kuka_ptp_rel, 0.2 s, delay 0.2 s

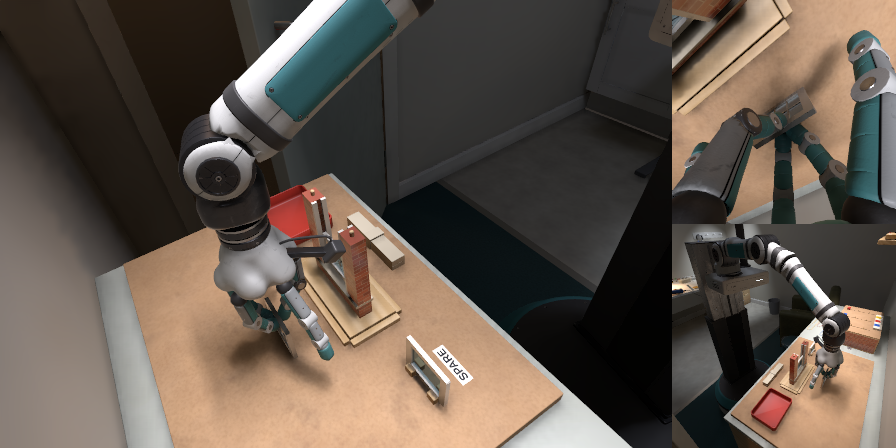R joints 3 76 48 4 57 -17, 769 -20 80, -1 5 -100, 98 22 0, 3, tips 0 -10 146, 89 -29 145, 6 7 147, -7 7 147, -89 -29 145. Torso joints 860. Camera 747 347 551, -16 -72 -67, -94 31 -11

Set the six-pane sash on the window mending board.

PTP_REL {A1 0.00, A2 0.05, A3 -0.08, A4 0.00, A5 0.04, A6 0.00}
GRIP(4.3)
SET_thumb({thumb_x 0.0, thumb_y -13.4, thumb_z 7.8})
SET_middle({middle_x 7.1, middle_y 12.0, middle_z 7.9})
SET_ring({ring_x -7.9, ring_y 10.4, ring_z 6.8})
